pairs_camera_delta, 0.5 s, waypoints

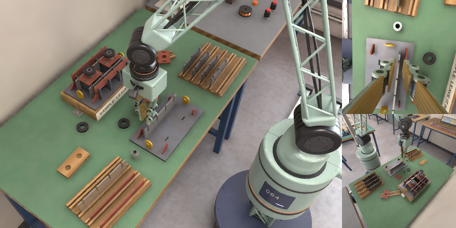R -88 7 1292, -3 59 81, -82 -48 32, 19. Base. Camera 2001, 3 -60 -80

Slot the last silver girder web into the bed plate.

position x=-105 y=+142 z=-93 rotation rx=-1.2 ry=+1.7 rz=+2.9 | base forward=+0 left=+0 turn_left=+0.0
